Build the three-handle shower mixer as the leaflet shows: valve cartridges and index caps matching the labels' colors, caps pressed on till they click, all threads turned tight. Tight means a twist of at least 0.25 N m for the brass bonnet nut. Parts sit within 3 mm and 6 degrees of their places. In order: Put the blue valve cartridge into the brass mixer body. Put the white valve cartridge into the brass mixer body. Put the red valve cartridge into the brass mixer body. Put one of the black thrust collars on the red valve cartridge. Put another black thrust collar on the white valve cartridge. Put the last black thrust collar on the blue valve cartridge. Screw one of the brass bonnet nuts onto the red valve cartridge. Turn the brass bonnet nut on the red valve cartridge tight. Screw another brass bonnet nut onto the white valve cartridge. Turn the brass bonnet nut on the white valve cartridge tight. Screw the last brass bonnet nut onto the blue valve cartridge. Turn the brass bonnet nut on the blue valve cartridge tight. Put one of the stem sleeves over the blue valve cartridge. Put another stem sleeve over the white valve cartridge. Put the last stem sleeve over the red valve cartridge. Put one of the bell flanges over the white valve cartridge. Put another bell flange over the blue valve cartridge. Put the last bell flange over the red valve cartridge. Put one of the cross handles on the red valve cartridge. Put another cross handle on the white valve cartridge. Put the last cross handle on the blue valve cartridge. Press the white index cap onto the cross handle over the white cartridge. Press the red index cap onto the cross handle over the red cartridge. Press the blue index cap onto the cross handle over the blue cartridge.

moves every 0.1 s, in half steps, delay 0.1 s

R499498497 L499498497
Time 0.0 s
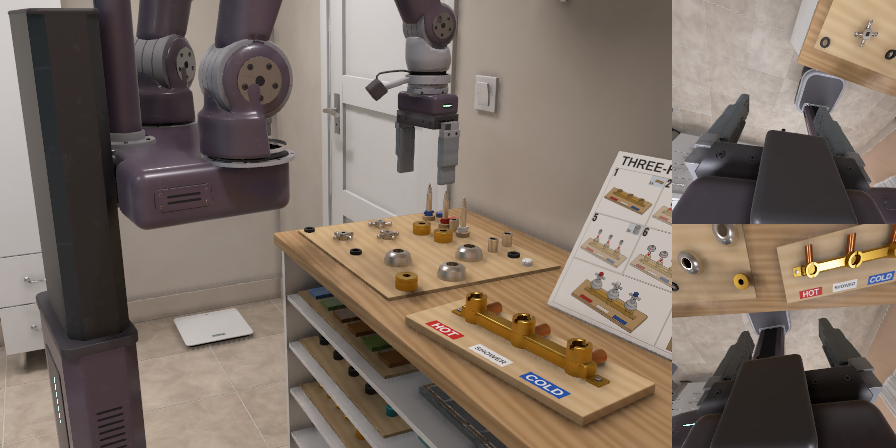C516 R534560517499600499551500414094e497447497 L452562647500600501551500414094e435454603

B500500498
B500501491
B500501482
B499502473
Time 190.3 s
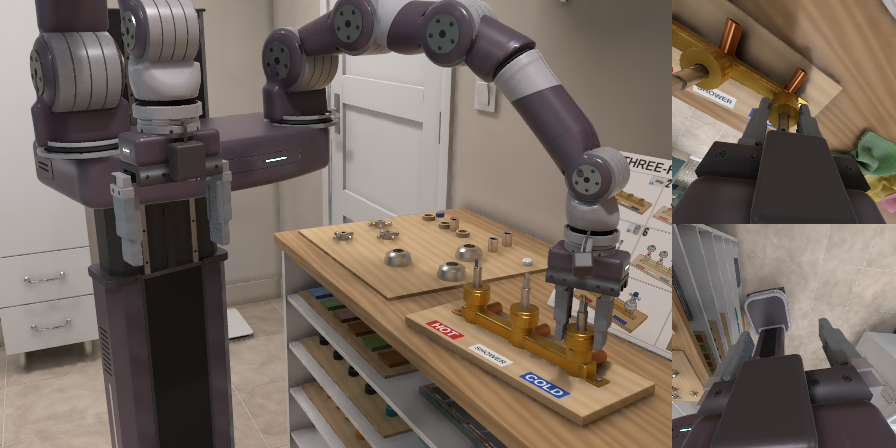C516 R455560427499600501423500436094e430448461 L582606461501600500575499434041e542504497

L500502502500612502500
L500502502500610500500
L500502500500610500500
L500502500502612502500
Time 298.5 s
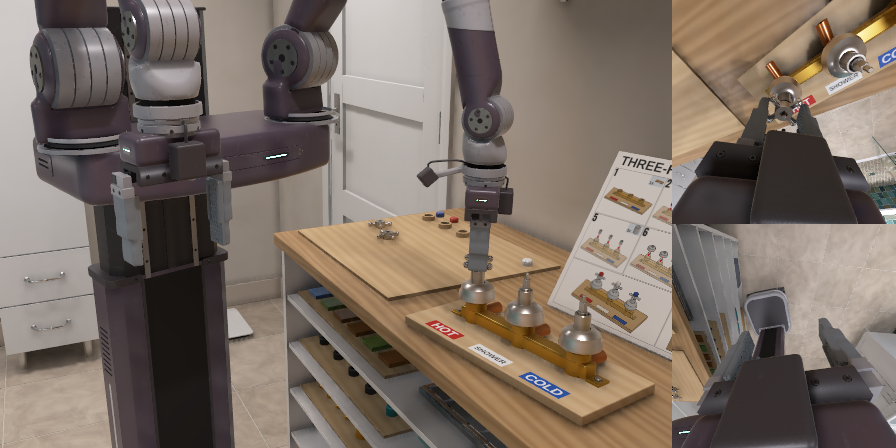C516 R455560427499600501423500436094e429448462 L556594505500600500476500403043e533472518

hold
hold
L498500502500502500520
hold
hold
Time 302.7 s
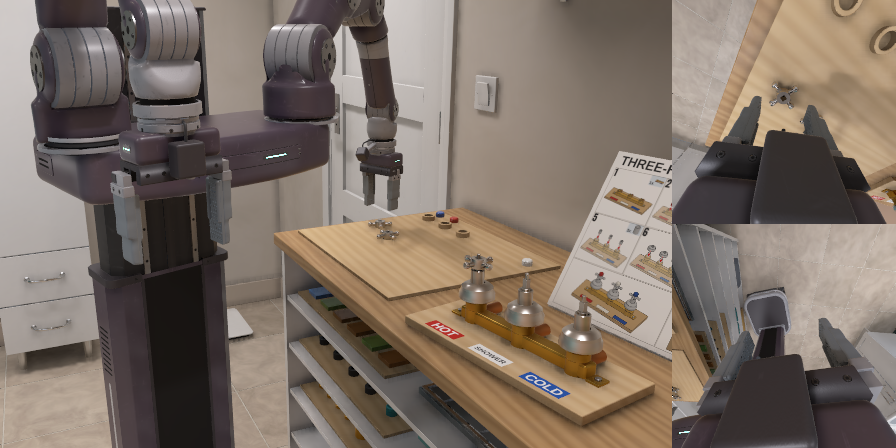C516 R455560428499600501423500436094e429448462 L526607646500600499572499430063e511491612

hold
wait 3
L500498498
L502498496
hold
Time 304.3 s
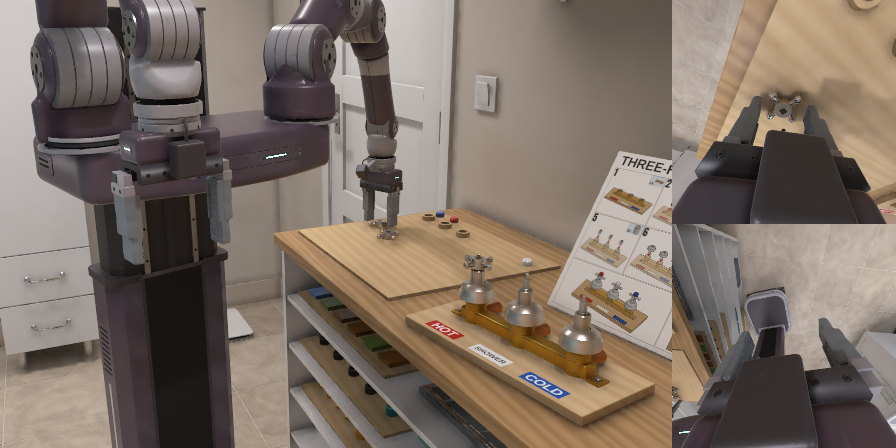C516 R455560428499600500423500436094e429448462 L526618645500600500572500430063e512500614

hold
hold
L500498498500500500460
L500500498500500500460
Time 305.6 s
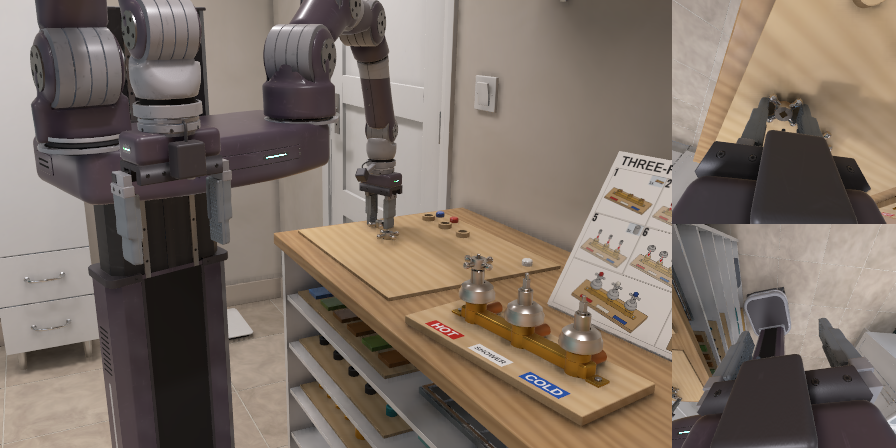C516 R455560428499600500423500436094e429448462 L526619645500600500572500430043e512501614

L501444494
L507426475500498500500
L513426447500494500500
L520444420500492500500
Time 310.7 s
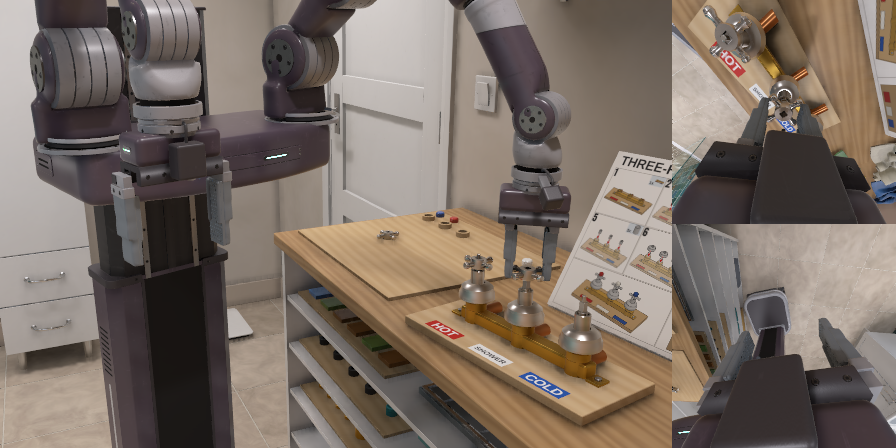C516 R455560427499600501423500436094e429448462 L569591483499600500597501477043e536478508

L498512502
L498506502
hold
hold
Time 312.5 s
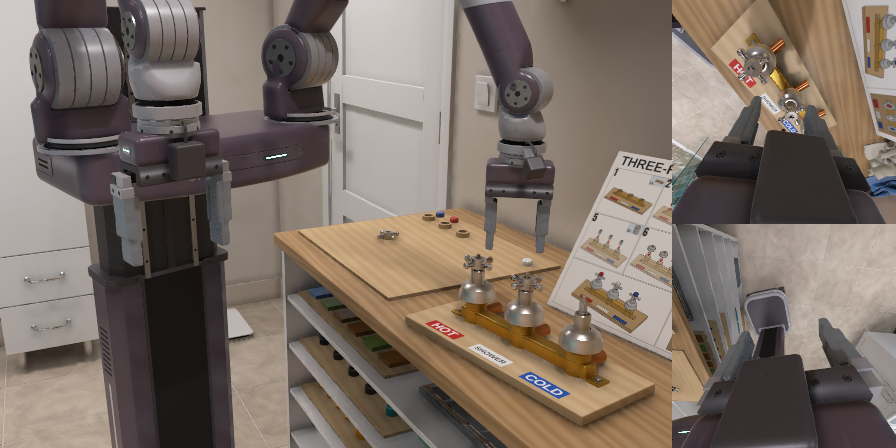C516 R455560427499600501423500436094e429448462 L565582495500600499597499476063e532467517

L467506607502502500500
L465510607
L465512607502502502500
L467516607
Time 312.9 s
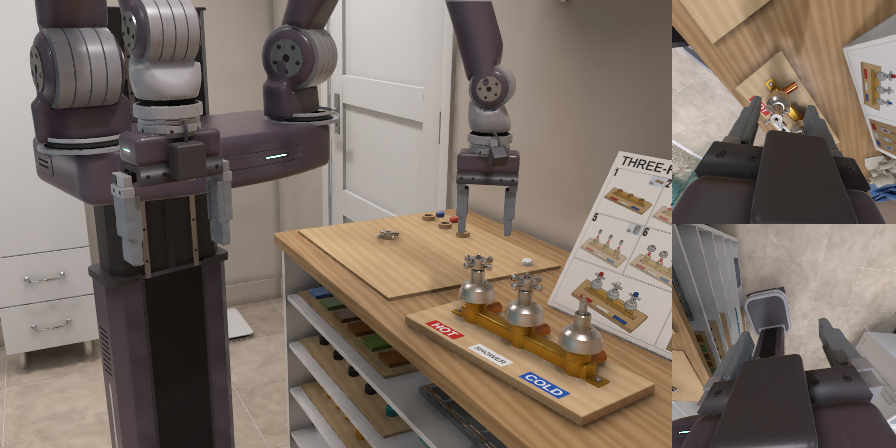C516 R455560427499600501423500436094e429448462 L559583518501600499597499475063e531463529

L467520607502502500500
L467522605
L465524605
L467524605502502500500
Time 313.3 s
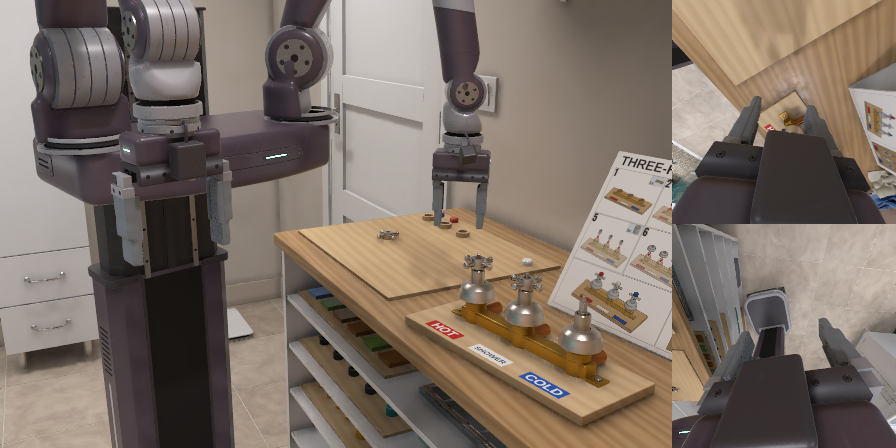C516 R455560427499600501423500436094e430448462 L553587541500600499597500474063e532463543

L467524605
L467524605
Re500498500 L467524605e482524583
Re500496500 L469522605500502500500e468526581
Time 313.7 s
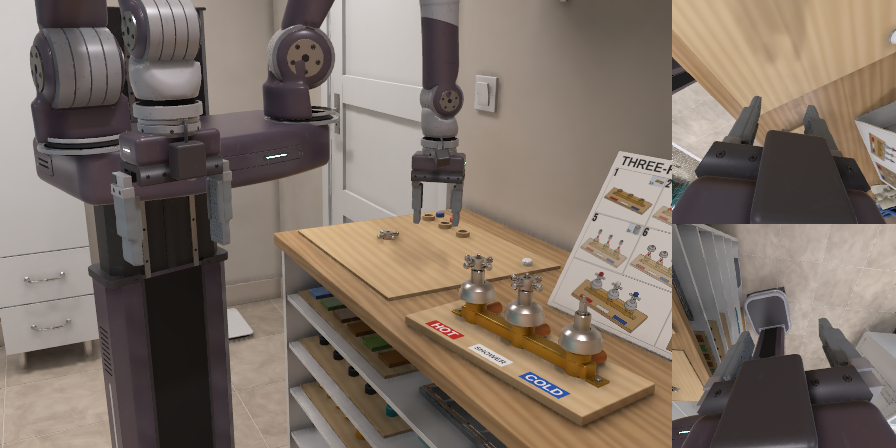C516 R455560427499600501423500436094e429448462 L546593563500600500596500473063e534467560

L469520605
L467522605
L467524605502502500500
L469524605
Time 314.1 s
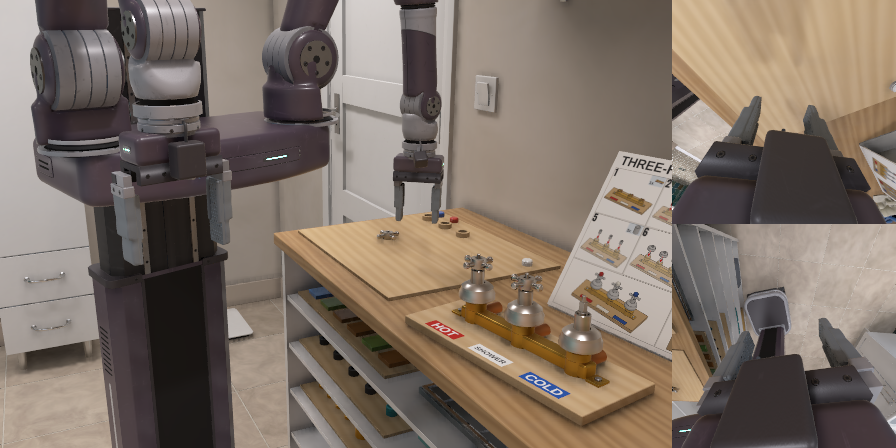C516 R455560428499600501423500436094e430448461 L540598585500600499596500472063e528473578

L470524603
L470522599
L471520592502502500500
L474518578
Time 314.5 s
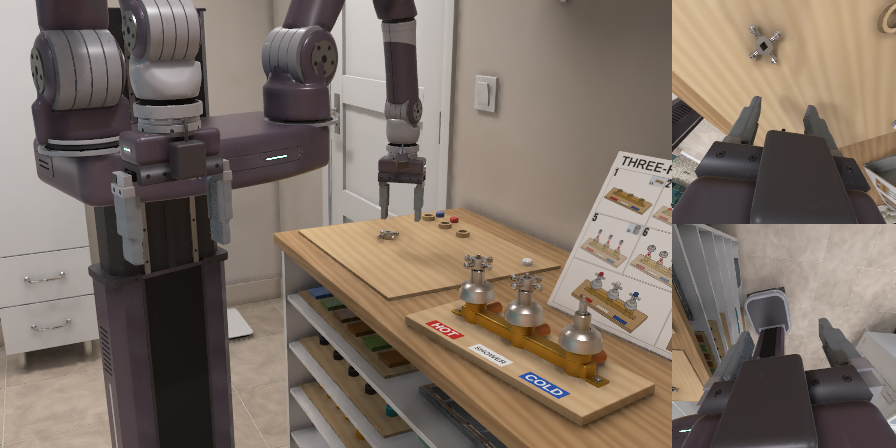C516 R455560428499600501423500436094e430448461 L534603607500600499596500472063e521479593

L480514562
L485510547
L489506531
L494502516
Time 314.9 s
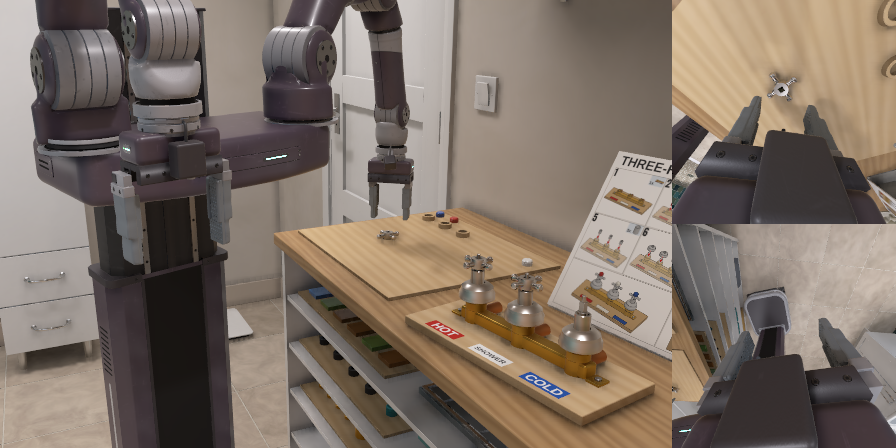C516 R455560428499600501423500436094e430448461 L530607621500600499596500471063e517484601

hold
hold
hold
hold
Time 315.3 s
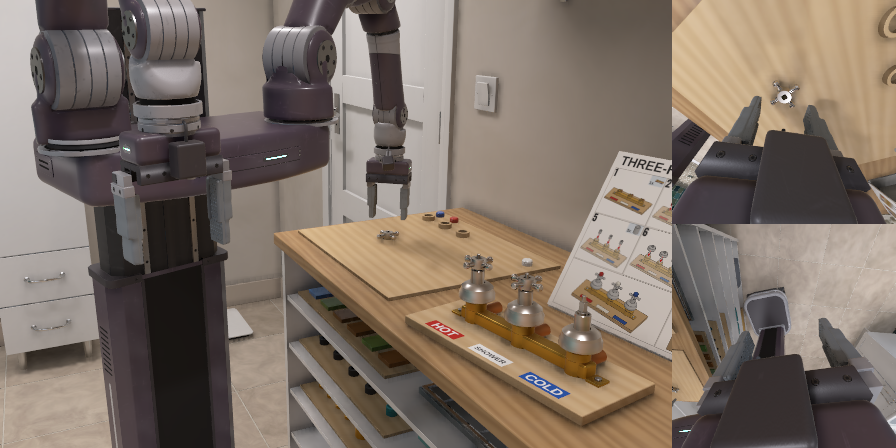C516 R455560428499600501423500436094e430448461 L529607623500600499596500471063e516485602

hold
L500498498
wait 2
L498498498
hold
L498502498
L498518500
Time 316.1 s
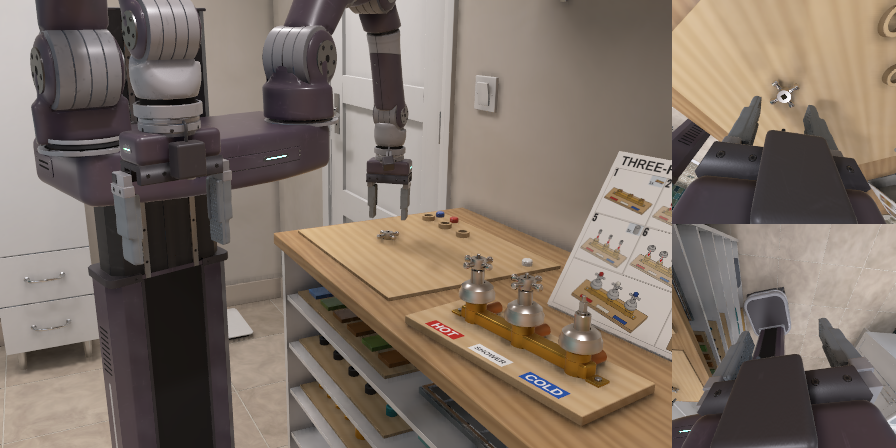C516 R455560428499600501423500436094e430448461 L529607623500600500596500471063e516485602

L498536500
L498544500
L498540500
L498530498
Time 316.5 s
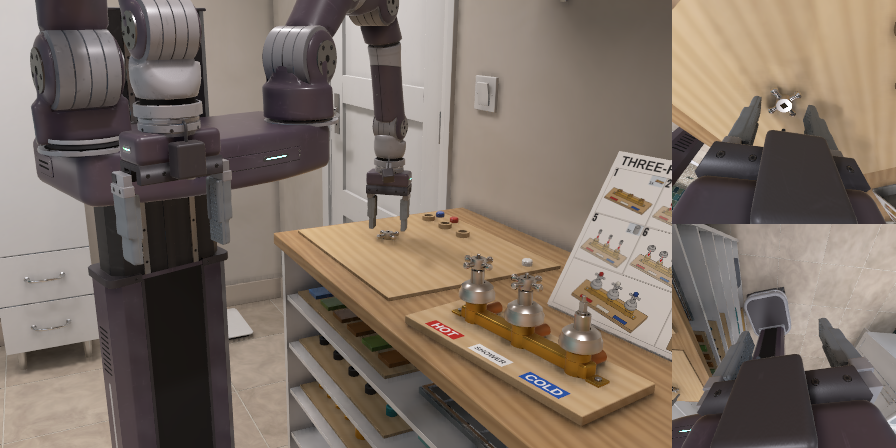C516 R455560428499600501423500436094e430448461 L529615623500600499596500471063e517491604

L498520498502500498500
L500508498
L498502498
hold
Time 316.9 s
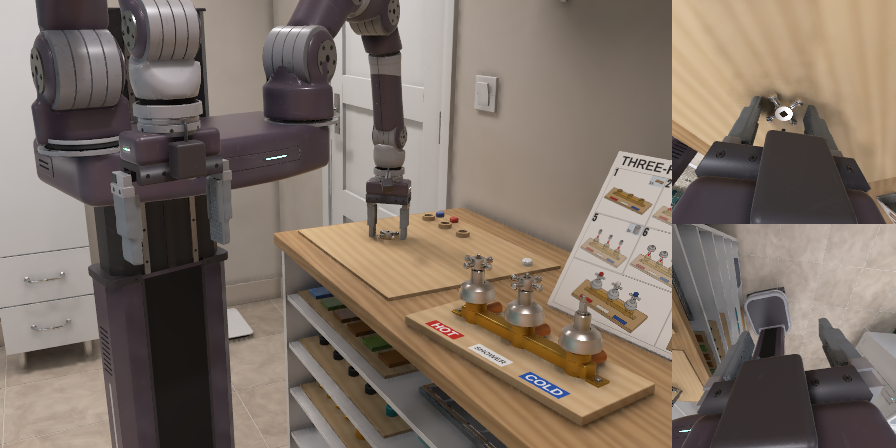C516 R455560428499600501423500436094e430448461 L529619623500600500596500471063e518495605

L498498498500500500460
L498498498500500500460
L498498498500500500460
L498498498500500500490
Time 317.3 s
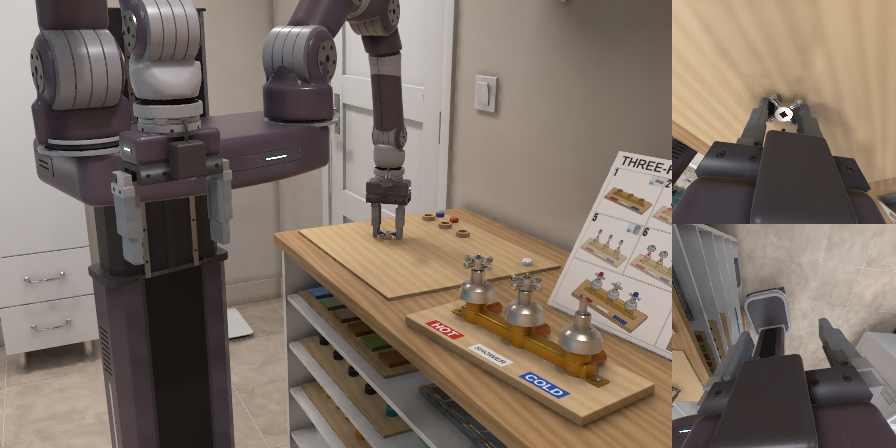C516 R455560428499600500423500436094e430448461 L529619623500600500596500471043e518495605

L498498498500500500490
L498498500500500500490
hold
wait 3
L500472498
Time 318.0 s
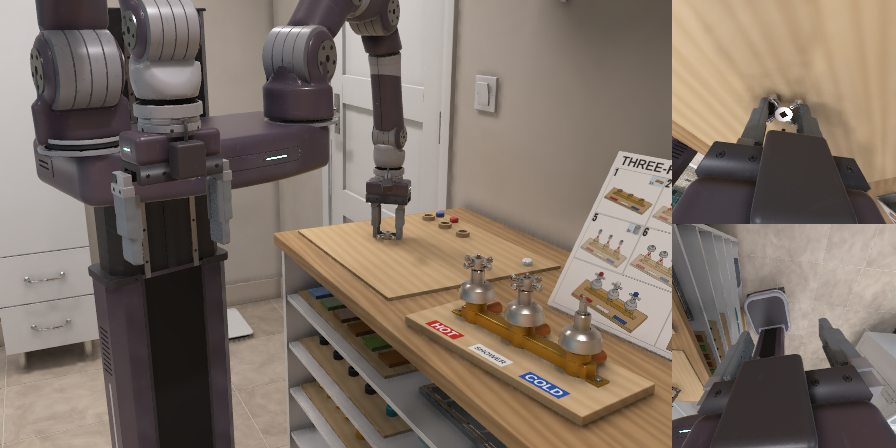C516 R455560428499600501423500436094e430448461 L529619623500600500596500471043e518495605

L500444496
L504422480
L510414461
L518422438
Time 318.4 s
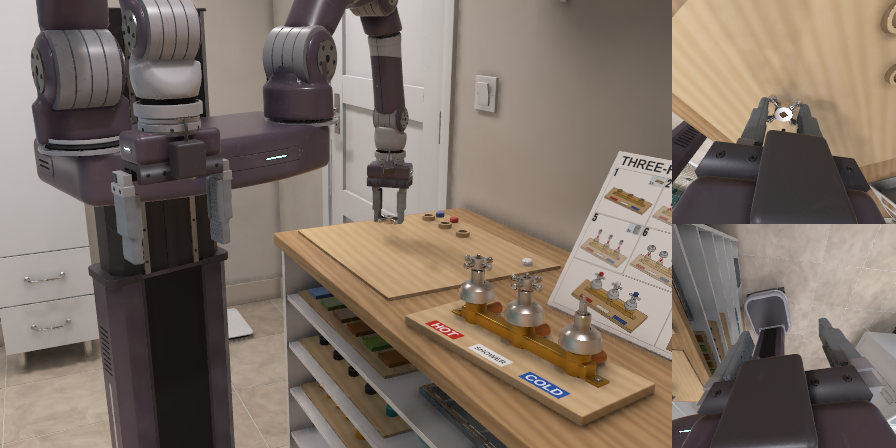C516 R455560428499600500423500436094e430448461 L530607620500600501596500471043e517486602

L526436420498498502500
L529442410
L529444408498498500500
L529446408
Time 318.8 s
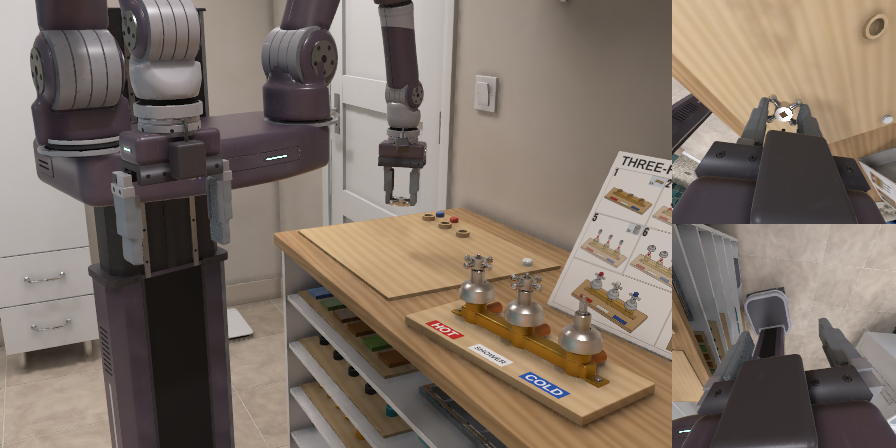C516 R455560428499600500423500436094e430448461 L535593604500600501596501472043e520471589

L529450406
L530458404
L530466401498498500500
L532474399
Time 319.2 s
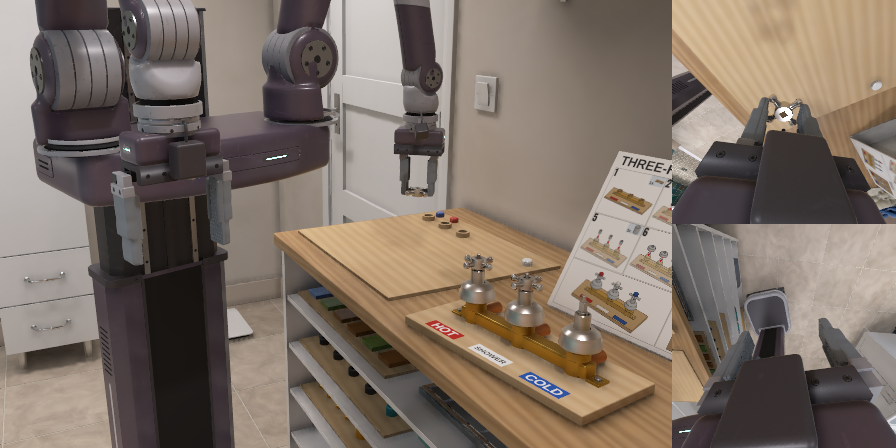C516 R455560428499600500423500436094e430448461 L542584584500600501596500472043e521462573

L532482399
L533492395
L535498395498498500500
L535502395
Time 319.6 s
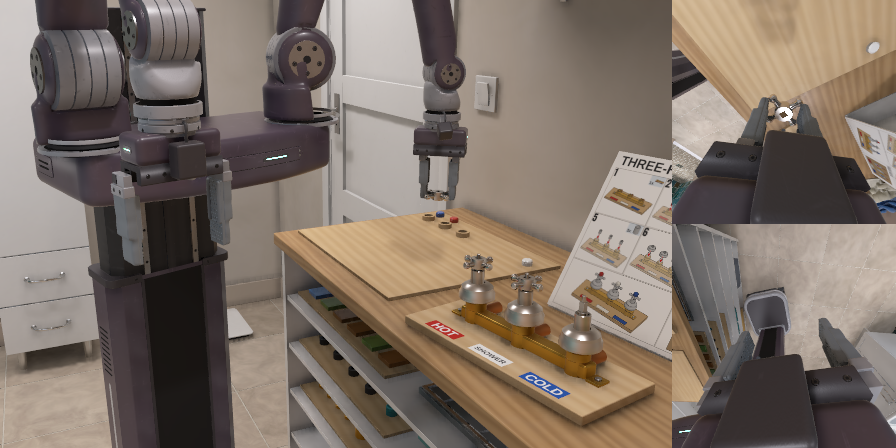C516 R455560427499600500423500436094e430448461 L549581562500600501596501473043e524458558

L534502397
L533502395
L533502395498498498500
L535502395
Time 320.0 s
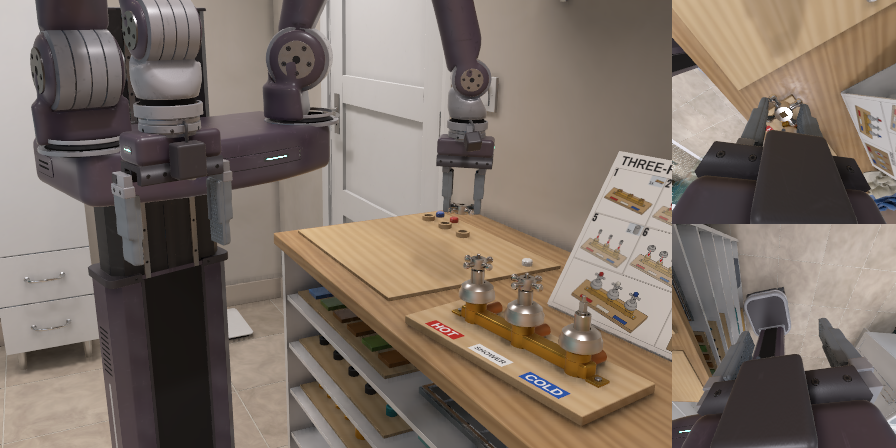C516 R455560427499600500423500436094e430448461 L556582540499600501597501474043e529460544

L535502395
L533502395
L532502397
L534500397
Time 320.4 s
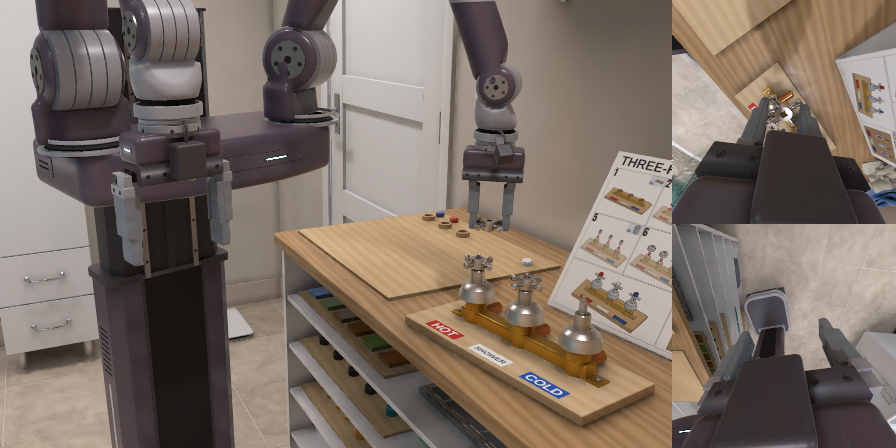C516 R455560427499600500423500436094e430448461 L564583517500600501597501475043e532464531

L534500397498498500500
L533502395
L533502395498498498500
L533502395
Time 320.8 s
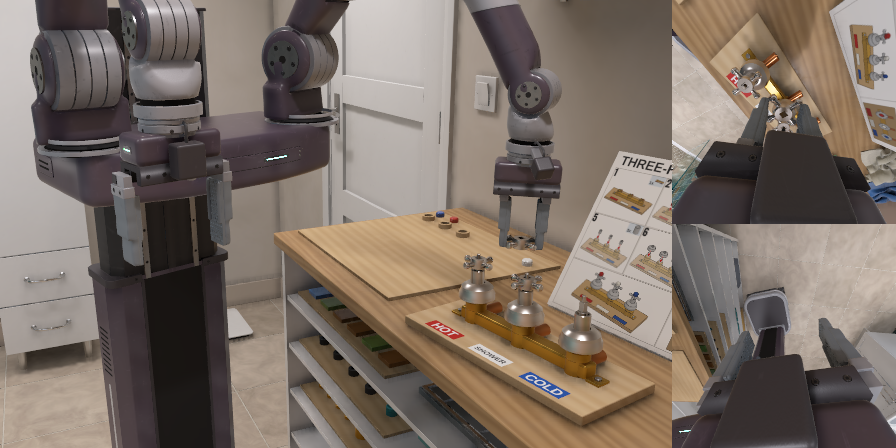C516 R455560427499600501423500436094e430448462 L571583495499600501597501476043e534470518

L532502397
L532502403
L529502410
L524500424498498498500
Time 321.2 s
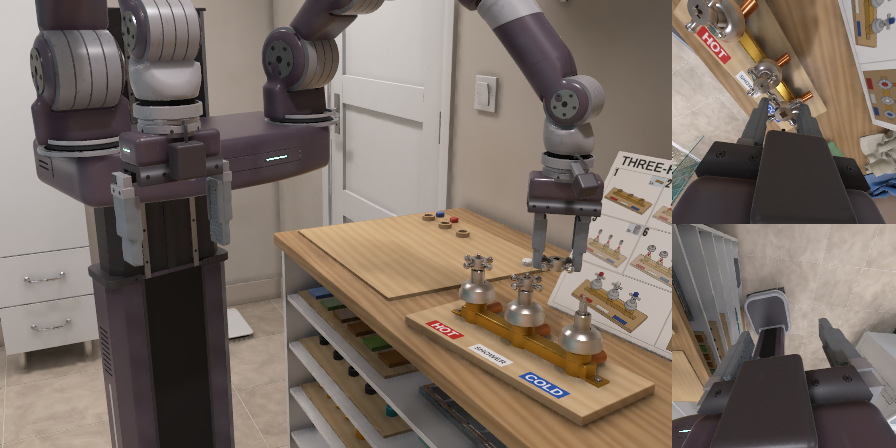C516 R455560427499600501423500436094e430448462 L578584474500600501597501476043e537479507

L518500440
L515500455
L509500469498500500500
L504498484
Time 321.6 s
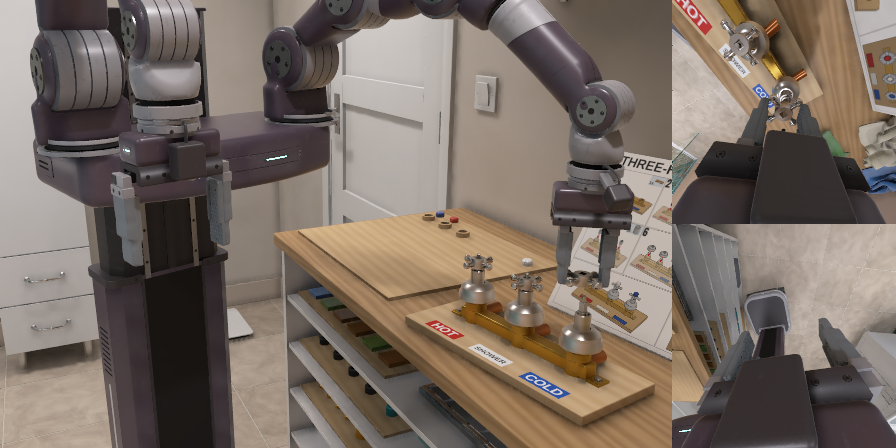C516 R455560427499600501423500436094e429448462 L582584462500600501597500477043e538488500

hold
hold
hold
hold
hold
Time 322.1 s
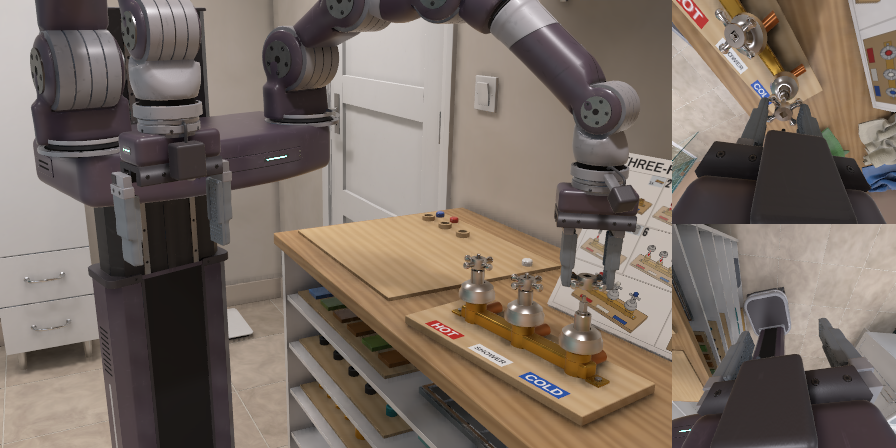C516 R455560427499600501423500436094e429448462 L582585461500600500597500477043e539489499

L498498502
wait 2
L498504504
L498512504500502500500
L498520504
L498526502
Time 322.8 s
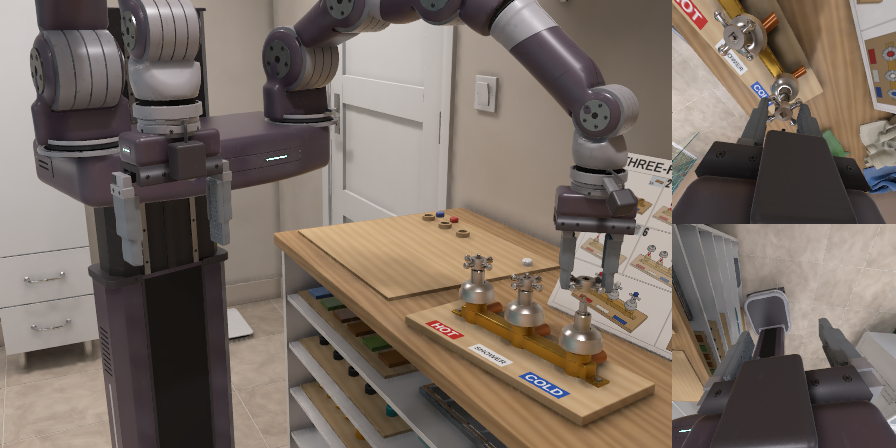C516 R455560427499600501423500436094e429448462 L582586461500600501597500477043e539490499

L498526502
L498522500
L498516502
L498512502
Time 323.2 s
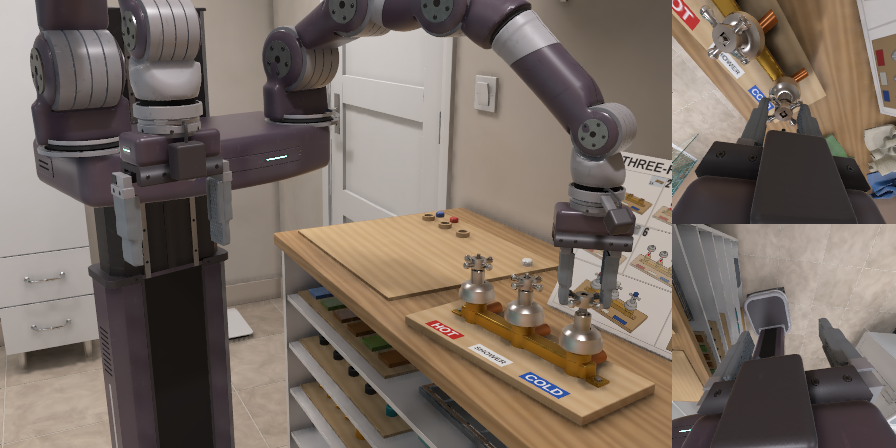C516 R455560427499600501423500436094e429448462 L582592461500600501597500476043e540494499

hold
hold
hold
L498502502500500500520
hold
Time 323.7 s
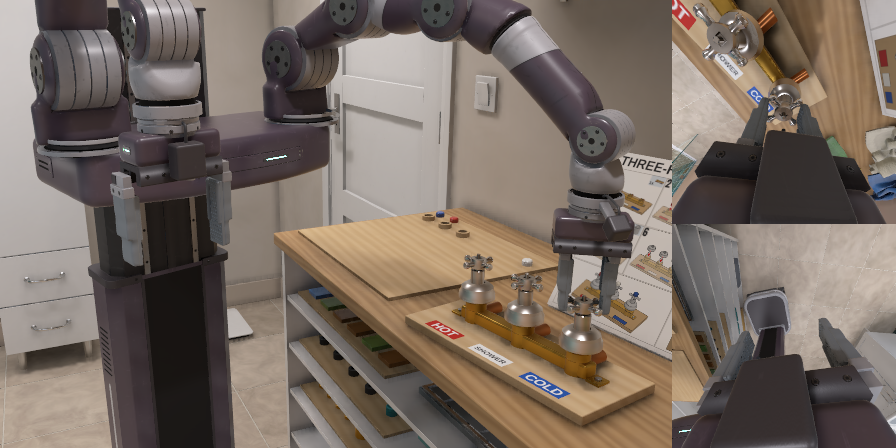C516 R455560427499600501423500436094e430448462 L582593461500600500597500476043e540495498

hold
hold
hold
hold
hold
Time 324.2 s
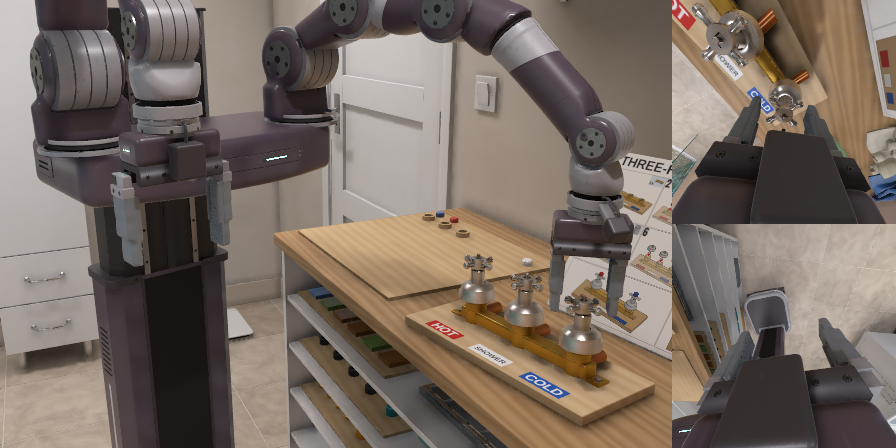C516 R455560427499600501423500436094e430448461 L582594461500600500597500476063e540496498

hold
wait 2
L498472502
L499446508500502500500
L498442538500506500500
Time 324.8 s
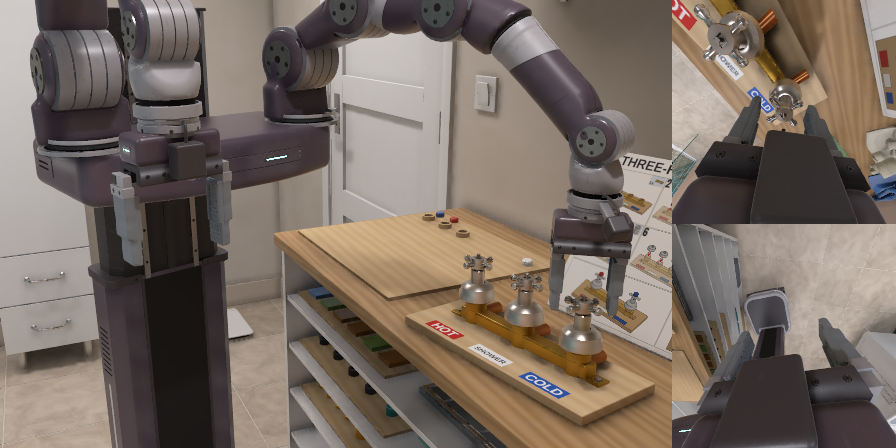C516 R455560427499600501423500436094e429448462 L582592461500600500597500476063e540494499

L499456570500510500500
L501476595500512500500
L503496607500514502500
L503506611500516502500
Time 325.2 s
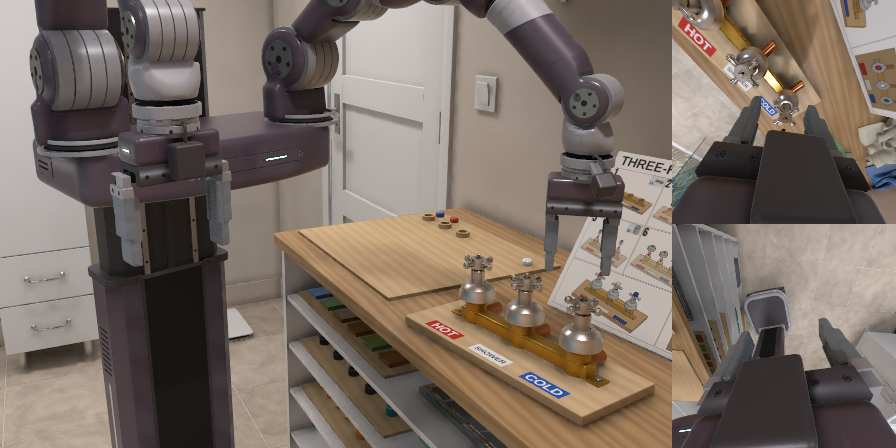C516 R455560427499600501423500436094e430448462 L582583474501600500595499470063e539482507

L503508611502516500500
L501506611502514500500
L501506611502514500500
L501506611502516500500
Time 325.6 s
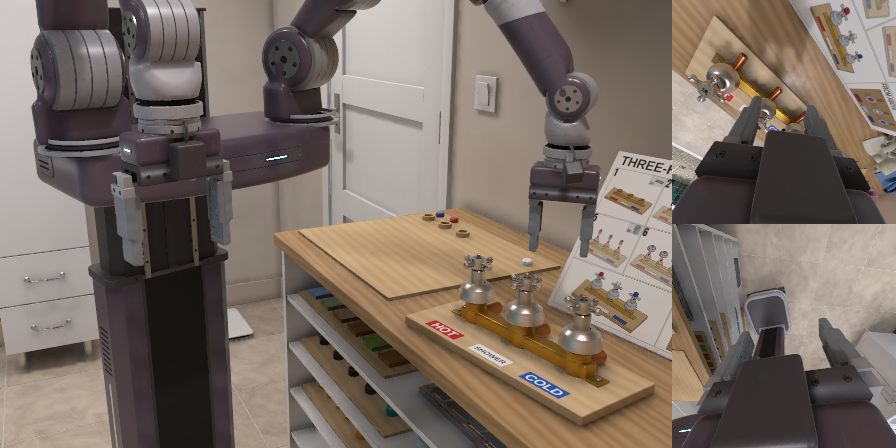C516 R455560427499600501423500436094e430448461 L584585497500600499591499459063e541476519

L501508611502516502500
L501508611500516500500
L503508611500514500500
L503508611502514500500
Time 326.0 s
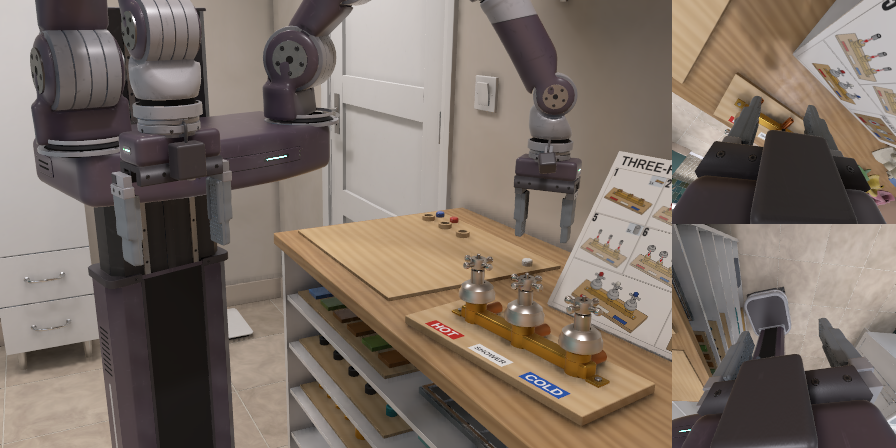C516 R455560427499600501423500436094e430448461 L585586520500600499586499449063e543474532

L505512609502516500476
L510520605502516500500
L514528604502516500500
L520538601502516500500
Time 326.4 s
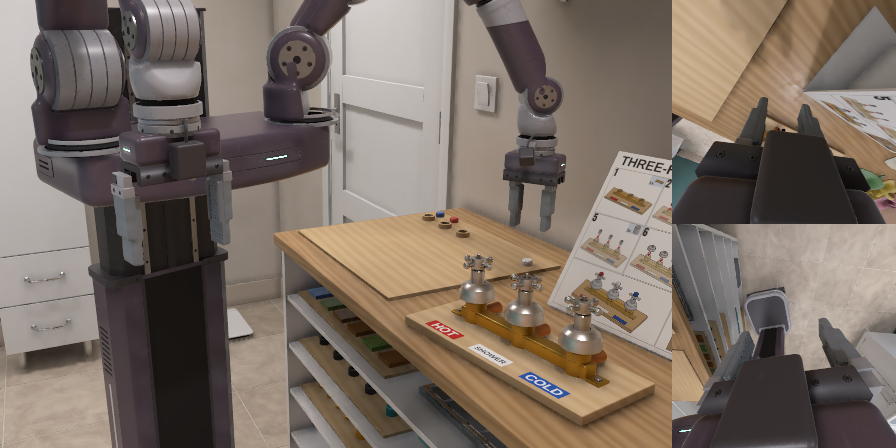C516 R455560427499600501423500436094e430448461 L586589543500600499580499440039e546476546

L523544595502516500500
L525548587502514498500
L526546577502512498500
L522540564502510498500
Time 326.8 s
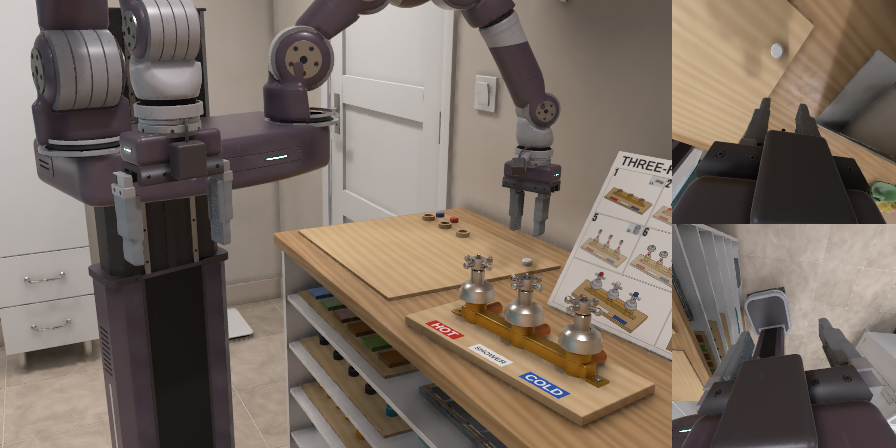C516 R455560427499600501423500436094e430448461 L592599563500600499572500431039e551485558

L517532552500510498500
L512524537500508498500
L508516525
L503508514
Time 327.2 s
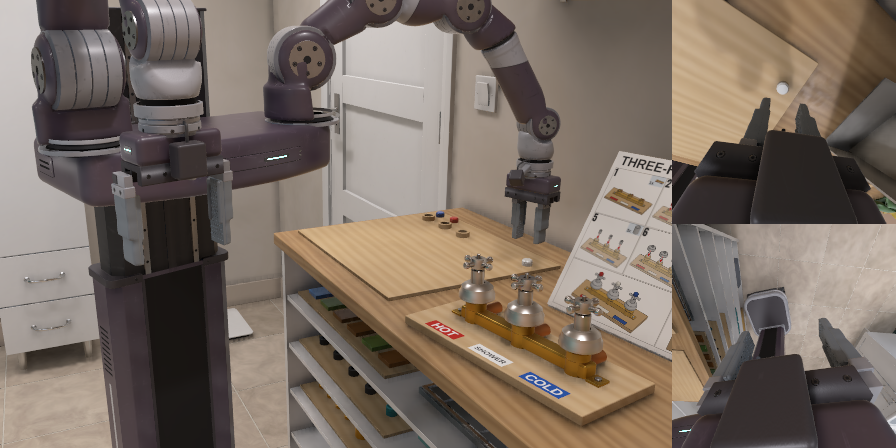C516 R455560428499600501423500436094e430448461 L596606575500600499567500426039e554495565

hold
hold
hold
hold
hold
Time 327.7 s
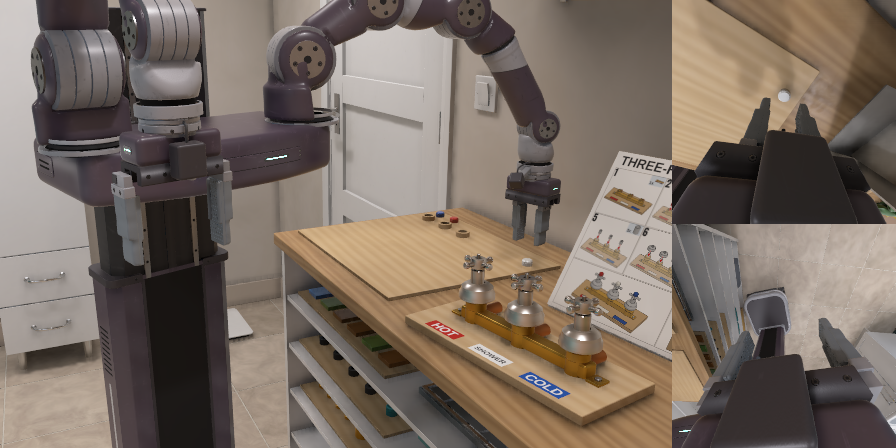C516 R455560427499600501423500436094e430448461 L597607577500600500567500426039e554496566

L496498498
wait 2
L498496500
hold
L498500500
L498518502
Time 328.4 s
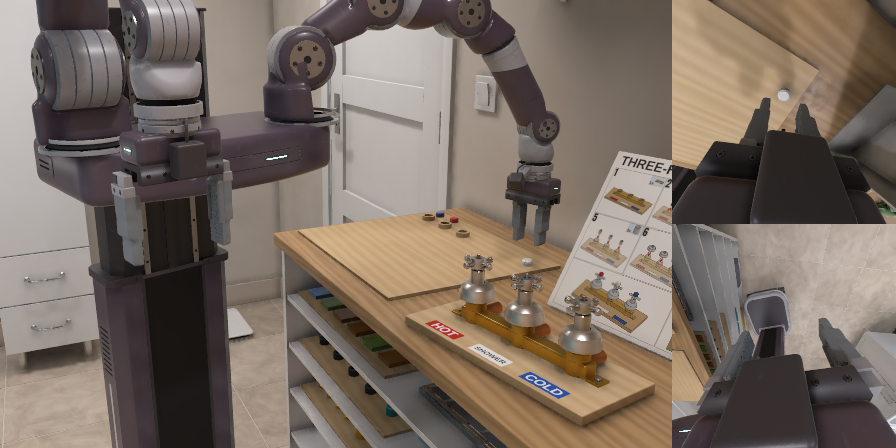C516 R455560427499600501423500436094e430448461 L597607576500600500567500426039e554496566

L498536502
L498542500
L498538500
L498528500
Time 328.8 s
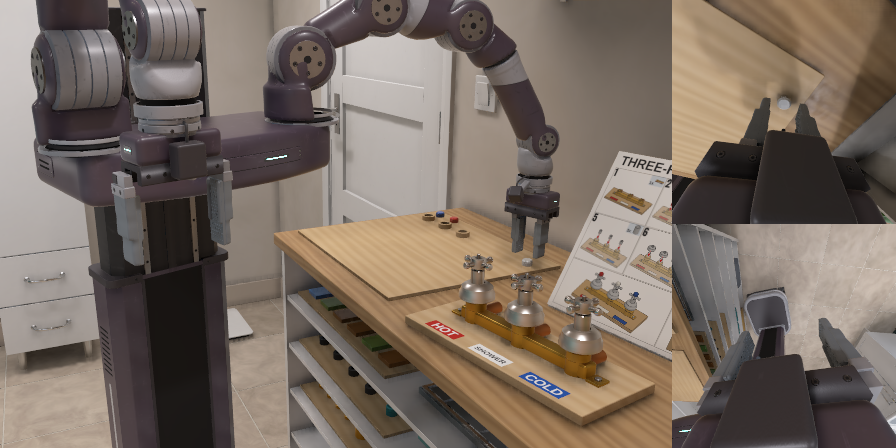C516 R455560428499600501423500436094e430448461 L597615576500600500567500426039e555502566

L498518500
L498508500
hold
hold
